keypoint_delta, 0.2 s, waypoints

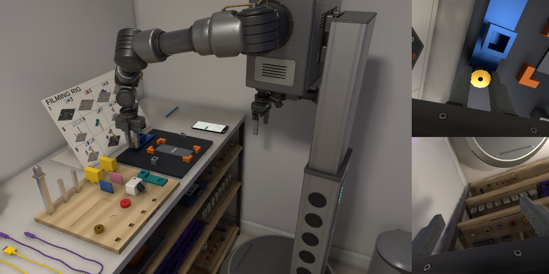R 235 677 1334, 0 100 0, -51 0 -86, 110. L -305 658 1160, 0 100 0, 95 0 -32, 25. Base. Camera 703, -1 48 88, 100 2 0

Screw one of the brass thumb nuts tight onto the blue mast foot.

R499500500 L500501500471500500529500500 B500500500
